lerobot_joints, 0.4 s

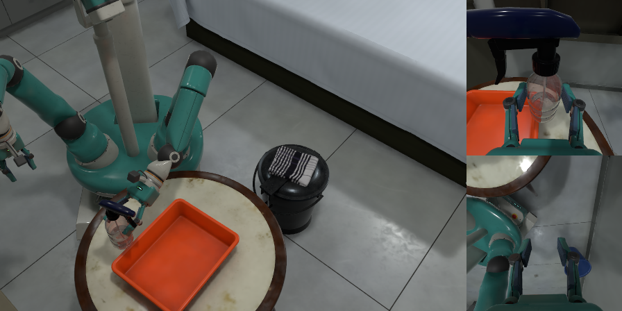R joints -18 10 73 -19 103 154, 410 -221 721, 0 1 -100, 66 -75 -1, 48. L joints -12 11 118 109 19 41, 564 47 657, 73 -61 -31, -65 -76 0, 60. Torso joints 24. Camera 1219 311 1682, -65 4 -76, 7 100 0
{"right_j1.pos": -18.4, "right_j2.pos": 9.6, "right_j3.pos": 73.2, "right_j4.pos": -19.0, "right_j5.pos": 103.0, "right_j6.pos": 153.5, "right_grip.pos": 50, "left_j1.pos": -11.9, "left_j2.pos": 10.7, "left_j3.pos": 117.6, "left_j4.pos": 108.9, "left_j5.pos": 19.0, "left_j6.pos": 41.4, "left_grip.pos": 63, "t1.pos": 24.0}

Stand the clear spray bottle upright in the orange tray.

{"right_j1.pos": -18.7, "right_j2.pos": 9.5, "right_j3.pos": 73.6, "right_j4.pos": -19.4, "right_j5.pos": 102.7, "right_j6.pos": 153.7, "right_grip.pos": 50, "left_j1.pos": -5.5, "left_j2.pos": 15.8, "left_j3.pos": 112.8, "left_j4.pos": 123.7, "left_j5.pos": 18.7, "left_j6.pos": 27.1, "left_grip.pos": 53, "t1.pos": 23.9}
